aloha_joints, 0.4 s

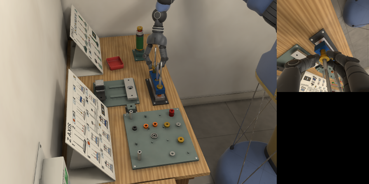R joints 119 65 -122 121 -54 14 7, 676 -291 105, 16 42 -90, -79 60 14, 18, tips 0 -20 176, 15 19 177, -15 22 178. Torso joints 555. Base. Camera 961 933 976, -12 -76 -64, -99 16 0
[2.082, 1.135, -2.128, 2.117, -0.936, 0.236, 0.128, 0.12, 0.000, -0.020, 0.176, 0.015, 0.019, 0.177, -0.015, 0.022, 0.178, 0.555, 0.000, 0.000, 0.000]

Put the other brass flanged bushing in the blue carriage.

[2.080, 1.133, -2.132, 2.112, -0.932, 0.242, 0.111, 0.02, 0.000, -0.011, 0.173, 0.015, 0.013, 0.176, -0.015, 0.013, 0.175, 0.555, 0.000, 0.000, 0.000]
